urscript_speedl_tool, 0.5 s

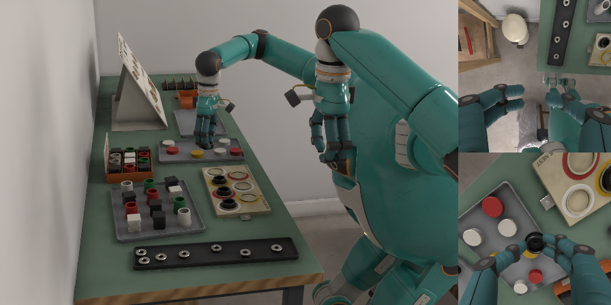R -55 588 1429, -1 100 0, -37 -1 -93, 23, tips 0 -20 145, 12 20 147, -12 20 147. L 181 384 869, 0 100 0, -19 0 98, 29, tips 0 23 129, 12 -22 131, -12 -22 131. Base. Camera 651, 1 40 92, 100 -2 0

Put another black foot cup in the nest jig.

speedl(in_tool([0.109, 0.149, 0.036, 0.01, 0.00, 0.03]), a=5) # right
rq_move(237) # right
set_thumb([0.000, 0.000, 0.000]) # right
set_index([0.000, -0.002, -0.001]) # right
set_middle([0.000, 0.000, 0.000]) # right
speedl(in_tool([0.000, 0.000, 0.000, 0.00, 0.00, 0.00]), a=5) # left
rq_move(198) # left
set_thumb([0.000, 0.000, 0.000]) # left
set_index([0.000, 0.000, 0.000]) # left
set_middle([0.000, 0.000, 0.000]) # left
set_base([0.000, 0.000, 0.000])
